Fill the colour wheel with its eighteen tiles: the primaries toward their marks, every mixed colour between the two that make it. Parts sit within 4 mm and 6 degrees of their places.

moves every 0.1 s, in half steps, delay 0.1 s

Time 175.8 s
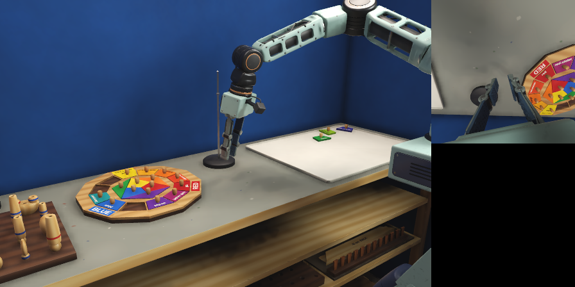C517 R511588517482598511443499418029e602492529

R590500589501510502500e593480527
R590500589501510502500e593484521
R592500588503510501500e590488515
R590500589503510501500e588490510
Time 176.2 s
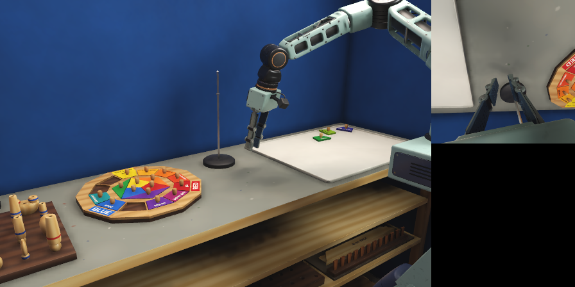C517 R531588537481597514437498422029e624488535

R591500590503510501500e588492505
R590500589503510501500e582496501
R590500589503510501500e581498497
R589500587503510501500e576504497
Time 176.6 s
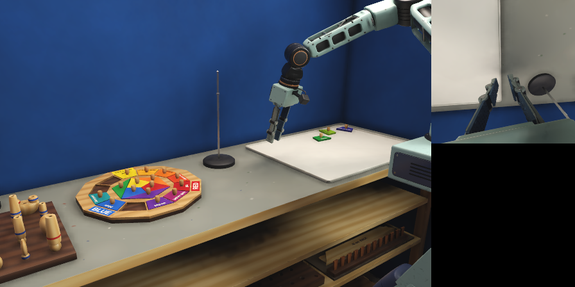C517 R552588557480597517431499427029e644486537

R589500587503510501500e573506494
R590500589503510501500e568508492
R591500590503512501500e563512491
R593500590503512501500e561514490
